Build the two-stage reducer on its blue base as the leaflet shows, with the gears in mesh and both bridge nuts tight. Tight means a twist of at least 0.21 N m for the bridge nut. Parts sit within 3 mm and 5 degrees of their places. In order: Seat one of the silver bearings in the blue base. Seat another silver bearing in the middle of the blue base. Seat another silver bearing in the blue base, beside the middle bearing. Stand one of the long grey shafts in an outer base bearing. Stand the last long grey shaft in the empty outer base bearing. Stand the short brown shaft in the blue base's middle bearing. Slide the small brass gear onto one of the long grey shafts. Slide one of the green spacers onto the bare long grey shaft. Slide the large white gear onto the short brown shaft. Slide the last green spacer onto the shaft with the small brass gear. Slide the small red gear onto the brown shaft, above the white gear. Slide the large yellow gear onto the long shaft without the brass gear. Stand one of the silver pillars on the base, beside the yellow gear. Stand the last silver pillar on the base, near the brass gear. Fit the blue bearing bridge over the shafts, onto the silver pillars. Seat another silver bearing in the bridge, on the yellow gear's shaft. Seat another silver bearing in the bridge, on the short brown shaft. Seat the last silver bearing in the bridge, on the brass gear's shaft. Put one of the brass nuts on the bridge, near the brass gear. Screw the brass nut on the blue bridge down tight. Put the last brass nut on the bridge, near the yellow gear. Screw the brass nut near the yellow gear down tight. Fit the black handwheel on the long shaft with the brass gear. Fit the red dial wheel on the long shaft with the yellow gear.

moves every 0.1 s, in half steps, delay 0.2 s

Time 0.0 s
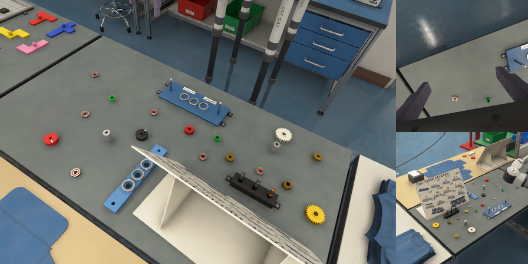C552 R464610466500600499579499439110e546562431

hold
R500494500
R500480500e500482500
R500464500e500464500
R500454500e500454500
R500456500e500456500
R500464500e500460500
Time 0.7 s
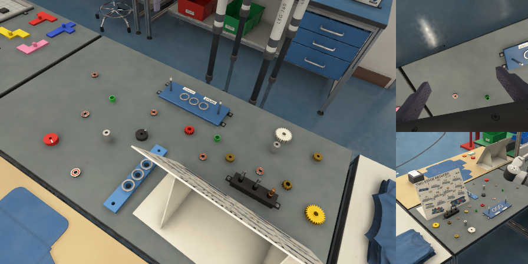C552 R464605466500600499579499439110e546558432

R500478500e500474500
hold
hold
hold
hold
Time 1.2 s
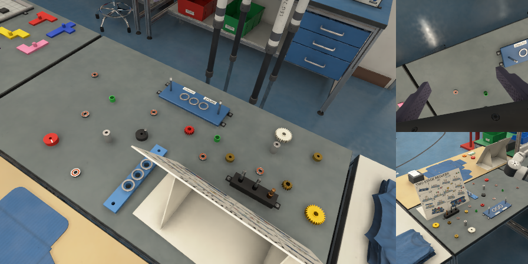C552 R464598466500600499579499439110e546549431

B501500500
B507501503
B519503507
B534506512
B546509516
B554510519
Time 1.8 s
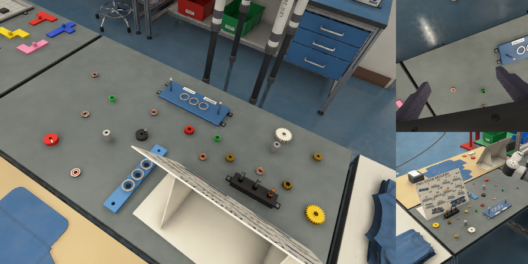C552 R463598460500600499580499440110e546550428

B559511520
B560511521
B557510520
B551509518
B541508515
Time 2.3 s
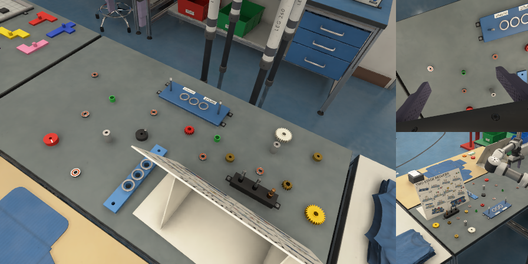C552 R457598427500600499584499445110e542550399

B529506511
B516503506
hold
hold
hold
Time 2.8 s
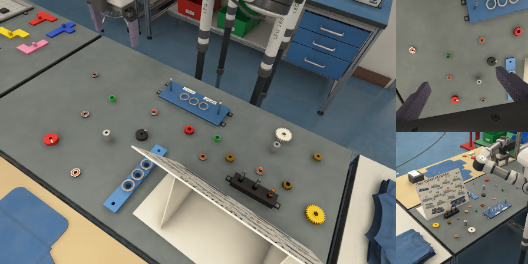C552 R455598401501600500586499449110e541550378

hold
R500502498
hold
hold
R491512479500498500500
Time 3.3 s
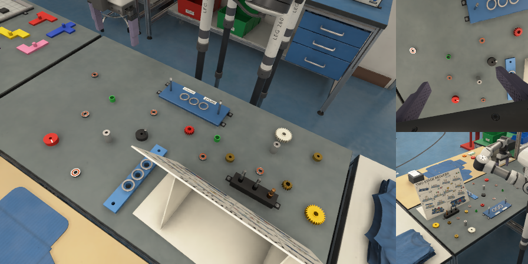C552 R455598402501600499586499449110e541550379

R482528455500494500460
R472544430500488500460
R466556409500484500460
R464564399500482500500
R461566398500478502460
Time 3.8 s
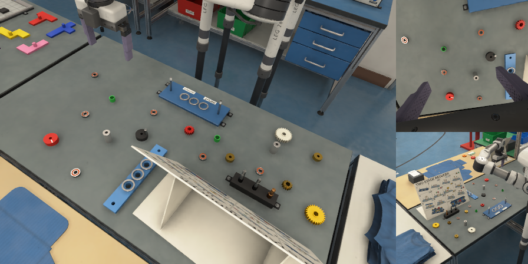C552 R451605391501600500589499455109e540553377

R461564398498476502461
R461564398498476500500
R461564398498474500500
R461564396498474500500
R461564396498476502500
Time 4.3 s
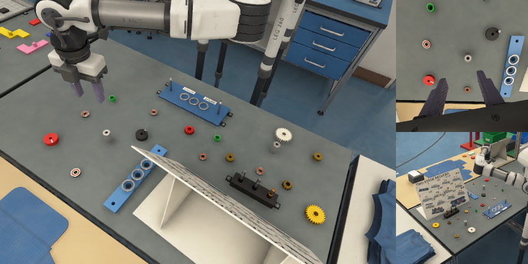C552 R441623363501600501597499474050e531564375

R462566400498478502500
R463574408498480500500
R468580421498484500500
R481572449498488500500
R491556475
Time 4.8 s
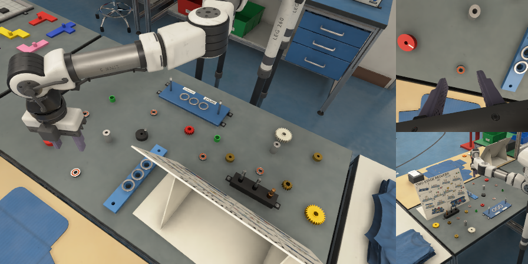C552 R431641337501600501600499495050e513575378

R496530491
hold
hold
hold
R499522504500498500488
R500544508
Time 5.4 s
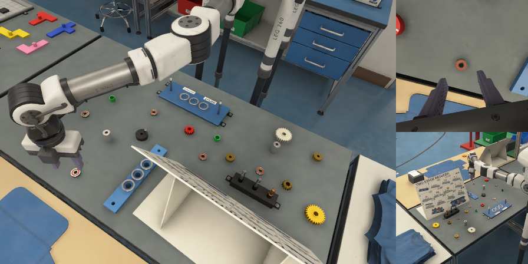C552 R429651332500600500600500499050e504583381

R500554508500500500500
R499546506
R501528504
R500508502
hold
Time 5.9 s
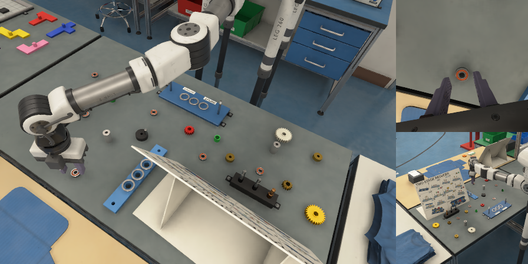C552 R429661333500600500600500499038e504588381

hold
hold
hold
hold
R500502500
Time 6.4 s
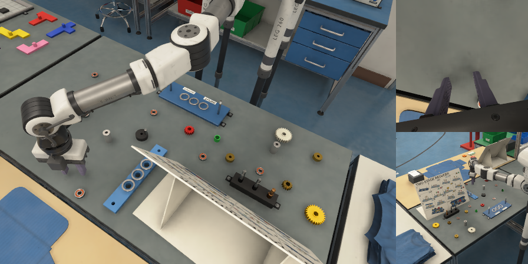C552 R429662334500600500600500499038e504588381

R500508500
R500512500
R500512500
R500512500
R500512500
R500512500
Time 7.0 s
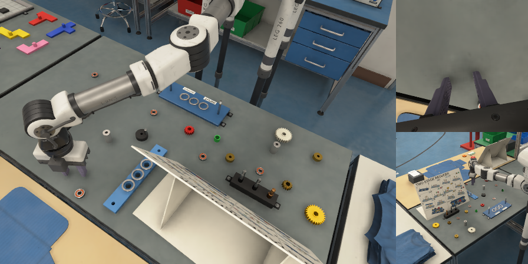C552 R429664334500600500600500499038e504589382

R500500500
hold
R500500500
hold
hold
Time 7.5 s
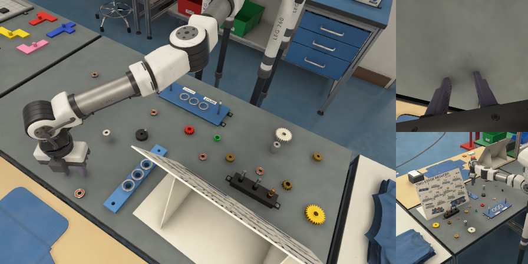C552 R429665334501600500600499499038e503589382

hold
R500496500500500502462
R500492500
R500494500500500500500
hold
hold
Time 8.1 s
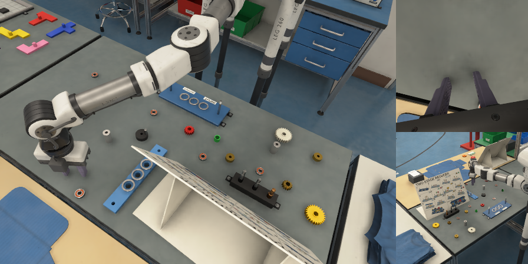C552 R429664334500600500600500499038e504589381

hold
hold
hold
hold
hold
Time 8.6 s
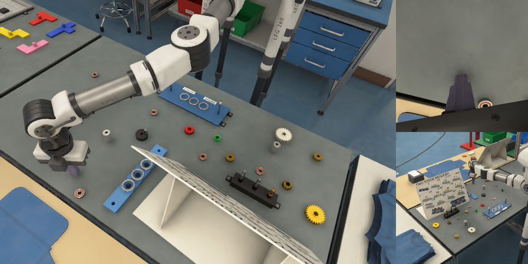C552 R429664334500600500600500499000e504589381

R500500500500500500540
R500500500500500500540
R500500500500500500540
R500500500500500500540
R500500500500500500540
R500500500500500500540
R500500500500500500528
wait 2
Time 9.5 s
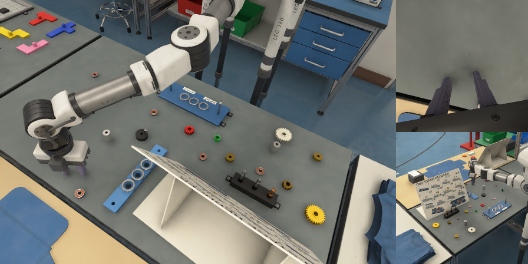C552 R429664334500600500600500499044e504589381

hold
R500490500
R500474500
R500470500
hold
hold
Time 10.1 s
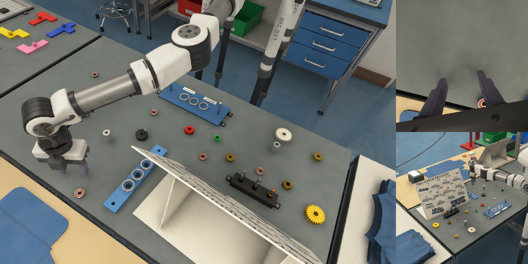C552 R429662334500600500600500499050e505588381

hold
R507484503
R514466507
R520464508
R521472510
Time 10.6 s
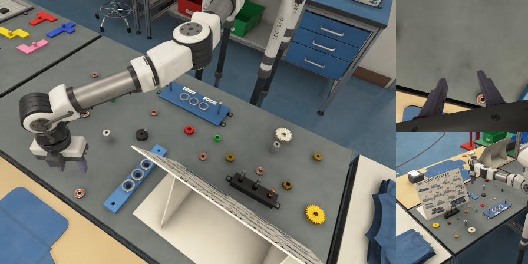C552 R430658334500600500600500499050e506586380

R511484506
hold
hold
hold
B501501500
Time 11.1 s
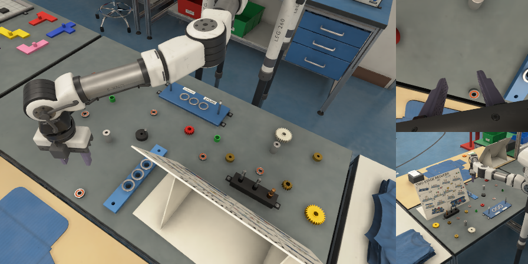C552 R433652336500600500600500499050e512582378

B507506499
B517515499
R502504498 B526522498
B529524498
B524520498
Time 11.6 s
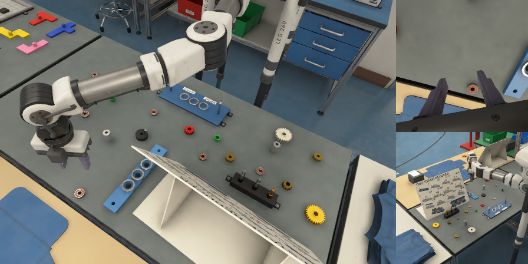C552 R434652330500600500600500499050e513582374

B512511499
hold
hold
hold
hold
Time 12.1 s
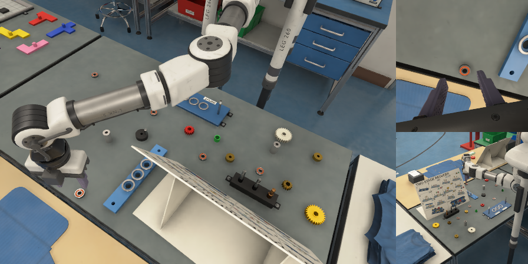C552 R435652320500600500600500499050e514582361

hold
hold
hold
hold
R503522495500500500488
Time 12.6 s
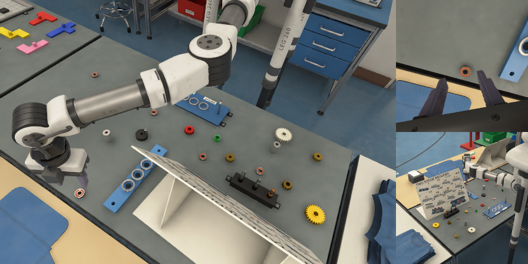C552 R435652320500600500600500499050e514582362

R506540492
R506548492
R504542491
R503526495
hold
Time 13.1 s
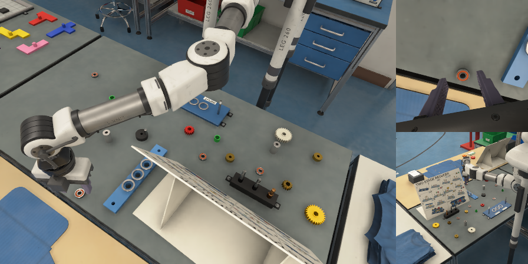C552 R436659319500600500600500499049e514586362

hold
R500500500
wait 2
R500502500
R500508500
R500512500
R500512500
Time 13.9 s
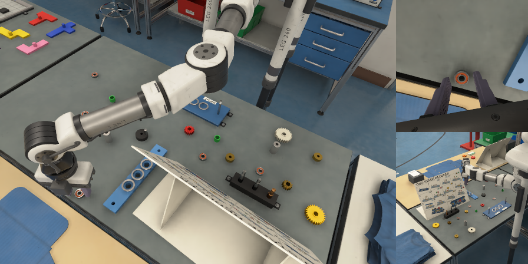C552 R436662318500600500600500499038e513588363

R500512500
R500512500
R500500500
hold
hold
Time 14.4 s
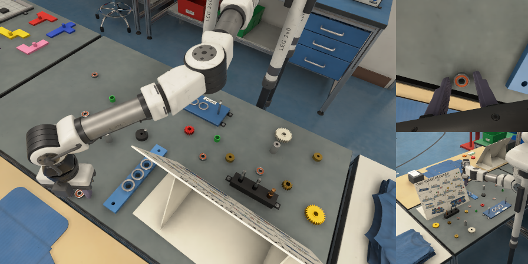C552 R436665318500600500600500499038e513589363

hold
hold
hold
R500496500500500500462
R500492500
hold
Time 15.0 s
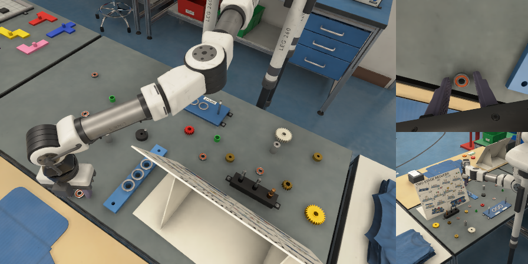C552 R436665318500600500600500499038e513589363

hold
hold
hold
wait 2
R503476505500498500500
R510450516500494500500
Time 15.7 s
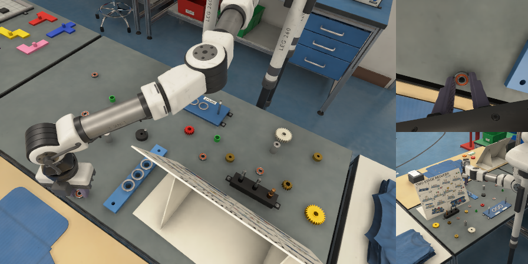C552 R436664318500600500600500499024e513588363

R533442546500486500500
R556448577502478500500
R570458593502470500500
R572468599502466500500
R572480601502462500500
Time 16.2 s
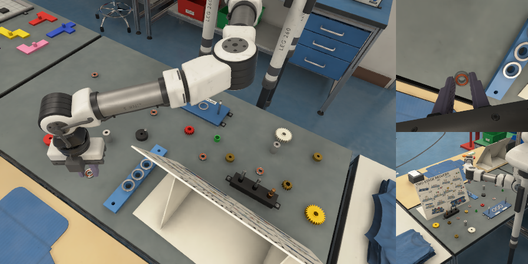C552 R445652330500600499599500511024e527581359

R572488601502460500500
R574496600504460499500
R574502600504460499500
R574506600502460498500e564498510
R572510601502462498500e558500512
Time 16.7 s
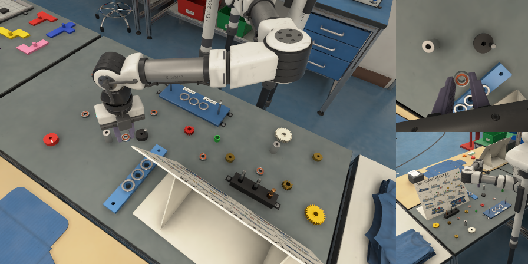C552 R465648357499600499589501546024e552573358

R572516601502466500500
R569518597502472500500
R555514578502480500500
R539512553502488500500
R518508527
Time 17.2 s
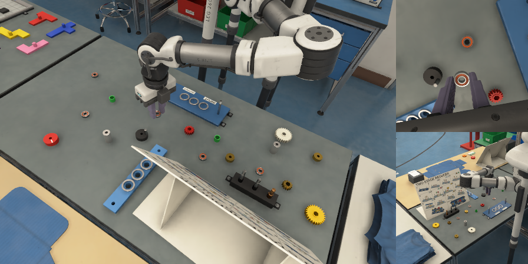C552 R483651384500600499571501570024e568573362

hold
R500500500
hold
B499500500
B491500500
B476500500
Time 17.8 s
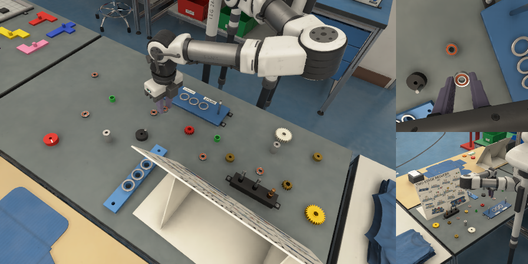C552 R487653389500600500569500573024e571573363

B461500500
B450500499
B447501499
B452501500
B463500500
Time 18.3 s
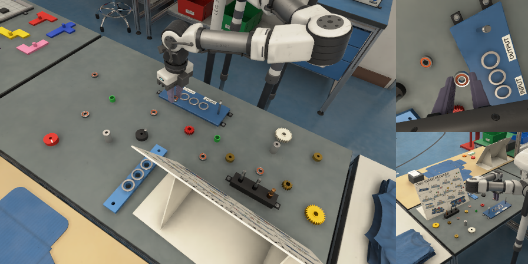C552 R496653404500600500569500573024e578573375

B479500500
hold
hold
hold
hold
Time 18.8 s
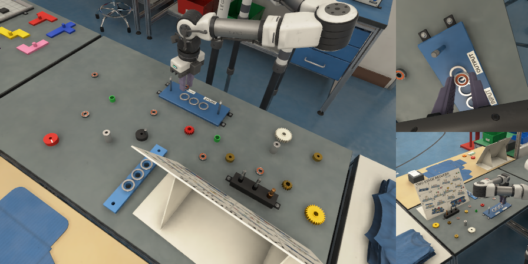C552 R503652416500600500569500573024e587573390

hold
hold
hold
R501512496
R500522492
